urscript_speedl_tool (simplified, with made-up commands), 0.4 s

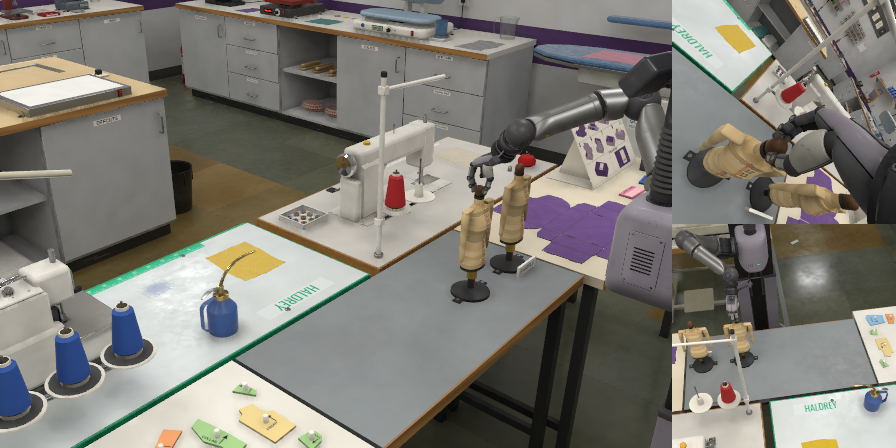R 378 720 1718, 0 100 0, -62 0 79, 18, tips 12 23 104, 21 53 105, 6 55 105, -8 35 47. Base. Camera 1795, 0 43 90, 100 0 0

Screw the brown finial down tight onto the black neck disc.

speedl(in_tool([0.001, 0.000, 0.000, 0.00, 0.00, 0.60]), a=5)
rq_move(246)
set_thumb([0.000, 0.000, 0.000])
set_index([0.000, 0.000, 0.000])
set_middle([0.000, 0.000, 0.000])
set_ring([0.000, 0.000, 0.000])
set_base([0.000, 0.000, 0.000])
